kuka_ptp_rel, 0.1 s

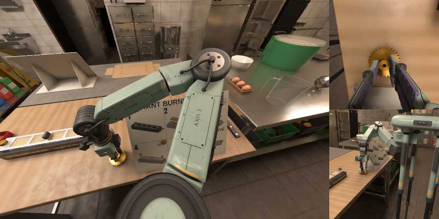R joints 31 118 -86 141 -69 71 4, 446 206 34, 0 0 -100, 97 22 0, 24. Torso joints 618. Base. Camera 237 -3 529, 70 -3 -71, -4 -100 0

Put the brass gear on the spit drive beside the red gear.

PTP_REL {A1 -0.72, A2 0.55, A3 1.21, A4 -3.80, A5 1.84, A6 2.16, A7 -2.39}
GRIP(14.8)
